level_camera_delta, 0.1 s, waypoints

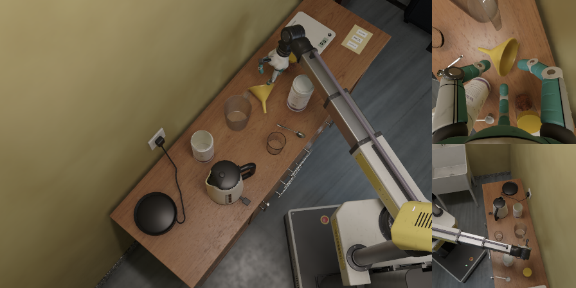R 202 1570 871, -28 94 -19, 7 21 97, 55, tips 0 -35 146, 31 18 146, -31 18 147. Camera 1721, -2 94 34, 100 2 0

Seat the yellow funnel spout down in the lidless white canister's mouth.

R482500487486469473501t500500500i500500500m499500500
